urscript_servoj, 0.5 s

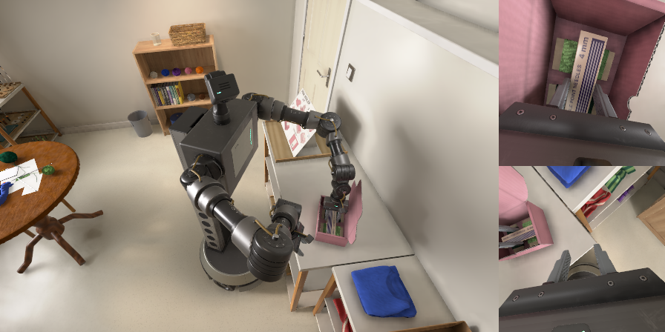R joints 103 33 -124 134 -59 -36 5, 467 -213 163, 43 10 -90, 0 -99 -11, 44. L joints 83 9 -117 74 -48 5 -107, 570 51 37, 3 -25 -97, -99 -10 0, 43. Torso joints 775. Base. Camera 476 -693 1127, -29 63 -72, 93 37 -5
servoj([1.7956, 0.5719, -2.1671, 2.3315, -1.0219, -0.6205, 0.0860]) # right
rq_move(152) # right
servoj([1.4556, 0.1628, -2.0339, 1.2915, -0.8329, 0.0932, -1.8669]) # left
rq_move(155) # left
set_torso([0.775])
set_base([0.000, 0.000, 0.0000])

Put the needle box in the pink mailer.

servoj([1.7953, 0.5722, -2.1668, 2.3306, -1.0214, -0.6199, 0.0848]) # right
servoj([1.4485, 0.1602, -2.0370, 1.2816, -0.8273, 0.0927, -1.8724]) # left
rq_move(182) # left
set_base([0.000, 0.000, -0.0005])
